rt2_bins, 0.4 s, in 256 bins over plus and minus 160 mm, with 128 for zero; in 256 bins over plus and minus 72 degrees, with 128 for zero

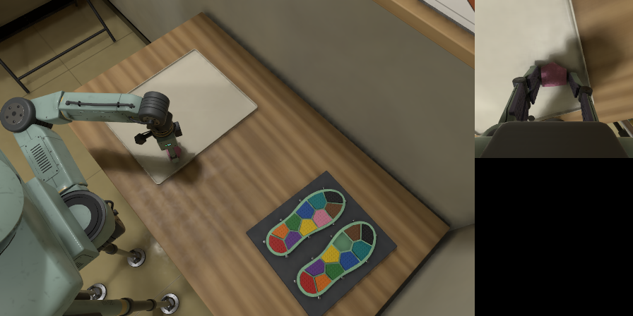R 520 116 28, 0 0 -100, -37 -93 0, 54. Base. Camera 390 -355 962, 27 30 -91, 75 -66 0

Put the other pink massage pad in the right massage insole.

0 128 128 128 128 128 128 174 128 128 128
